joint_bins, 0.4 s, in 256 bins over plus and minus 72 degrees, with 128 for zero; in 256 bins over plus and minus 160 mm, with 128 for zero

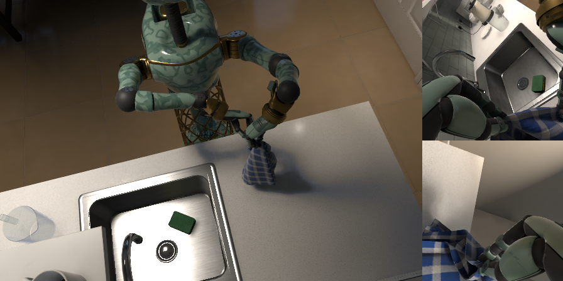R joints 124 6 73 106 48 32 -161, 411 141 1141, 81 18 -56, -20 98 2, 0, tips 11 32 104, 18 41 105, 4 43 106. L joints 114 28 112 47 -72 -98 -46, 471 149 1230, 14 4 -99, -27 96 0, 0, tips 15 -33 105, 19 -44 106, 4 -38 104. Torso joints 749. Camera 874 36 2182, -42 -1 -91, 21 97 -11

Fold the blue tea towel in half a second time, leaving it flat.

128 128 128 128 128 128 128 0 128 128 128 128 128 128 128 128 128 128 128 128 128 128 128 128 2 128 128 128 128 128 128 128 128 128 128
